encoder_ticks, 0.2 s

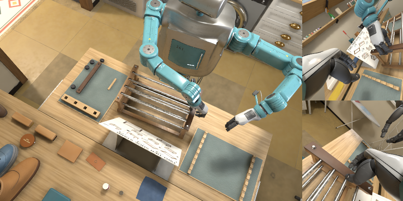R joints 96 -11 -86 60 97 -70 -16, 441 163 195, -5 -21 -98, 5 98 -21, 21, tips 15 29 124, 21 63 125, 4 65 125. L joints 96 84 -82 108 111 -47 -23, 488 339 284, 23 -19 -95, -73 62 -30, 20, tips 15 -29 124, 21 -64 125, 4 -64 125. Torso joints 342. Base. Camera 971 71 1271, -41 -12 -90, -39 92 5
3136,1919,1066,2732,3152,1250,1864,21,15,29,124,21,63,125,4,65,125,3143,3006,1120,3275,3314,1516,1792,20,15,-29,124,21,-64,125,4,-64,125,342,0,0,2048

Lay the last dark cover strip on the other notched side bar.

3136,1919,1067,2732,3152,1250,1864,34,15,22,124,21,72,125,4,72,125,3143,3006,1120,3275,3314,1516,1792,20,15,-29,124,21,-65,125,4,-65,125,342,0,0,2048
